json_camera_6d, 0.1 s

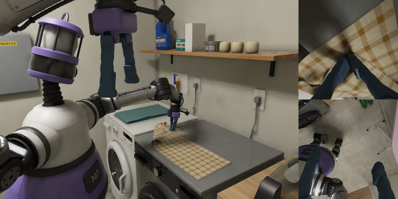R -51 -30 397, 4 96 26, -26 26 -93, 100. L 152 190 1426, -10 97 22, 25 24 -94, 0. Camera 582, -3 -96 -26
{"right": {"position": [-0.051, -0.030, 0.397], "rotation": [0.965, 0.036, -0.260, -0.260, 0.265, -0.929], "gripper": 0.100}, "left": {"position": [0.152, 0.190, 1.426], "rotation": [0.962, 0.035, 0.270, 0.254, 0.238, -0.938], "gripper": 0.000}}

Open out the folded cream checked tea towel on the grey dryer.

{"right": {"position": [-0.051, -0.031, 0.398], "rotation": [0.965, 0.036, -0.260, -0.260, 0.263, -0.929], "gripper": 0.100}, "left": {"position": [0.141, 0.161, 1.420], "rotation": [0.962, 0.035, 0.272, 0.256, 0.240, -0.936], "gripper": 0.001}}
